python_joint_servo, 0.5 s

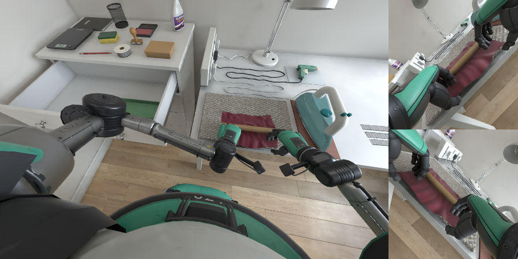R joints -32 45 7 132 28 -37 13, 381 -256 32, 22 7 -97, 93 28 23, 34, tips 15 22 124, 21 72 125, 4 71 125, -13 72 122, -28 74 109. L joints 65 18 -104 114 0 -83 93, 376 -87 32, 23 -5 -97, -93 27 -23, 34, tips 15 -22 125, 21 -71 125, 4 -71 125, -12 -72 122, -28 -74 109. Torso joints 240. Base. Camera 126 12 534, 48 10 -87, 17 -99 -2
right.servo_j([-0.563, 0.788, 0.114, 2.300, 0.486, -0.638, 0.231])
right.gripper.move(0.034)
right.move_thumb(0.015, 0.022, 0.124)
right.move_index(0.021, 0.072, 0.125)
right.move_middle(0.004, 0.071, 0.125)
right.move_ring(-0.013, 0.072, 0.122)
right.move_little(-0.028, 0.074, 0.109)
left.servo_j([1.129, 0.318, -1.816, 1.992, 0.007, -1.456, 1.619])
left.gripper.move(0.034)
left.move_thumb(0.015, -0.022, 0.125)
left.move_index(0.021, -0.071, 0.125)
left.move_middle(0.004, -0.071, 0.125)
left.move_ring(-0.012, -0.072, 0.122)
left.move_little(-0.028, -0.074, 0.109)
torso.move(0.240)
base.move(0.000, 0.000, 0.000)

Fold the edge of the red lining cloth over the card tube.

right.servo_j([-0.548, 0.788, 0.092, 2.278, 0.483, -0.637, 0.229])
left.servo_j([1.118, 0.317, -1.817, 1.971, 0.011, -1.439, 1.616])
left.move_thumb(0.015, -0.022, 0.124)
left.move_middle(0.004, -0.072, 0.125)
left.move_ring(-0.012, -0.071, 0.122)
